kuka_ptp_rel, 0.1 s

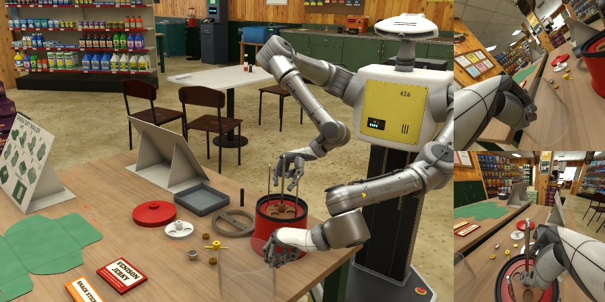R joints 109 38 -113 108 -105 91 13, 586 -166 227, 53 -1 -85, -2 -100 0, 19, tips 15 26 134, 17 76 135, 7 47 80, -11 43 71. L joints 73 17 -54 35 114 -48 -62, 834 -32 136, 12 -34 -93, -32 87 -36, 0, tips 17 -43 133, 26 -57 135, 7 -56 135, -11 -47 60. Torso joints 682. Base. Camera 1569 411 794, -72 -59 -37, -64 77 0

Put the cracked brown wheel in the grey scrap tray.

R: PTP_REL {A1 -1.52, A2 -0.99, A3 -0.48, A4 -0.62, A5 -1.17, A6 -0.35, A7 1.04}
R: GRIP(21.4)
L: PTP_REL {A1 -0.03, A2 0.08, A3 -0.07, A4 0.20, A5 -0.01, A6 0.07, A7 0.11}
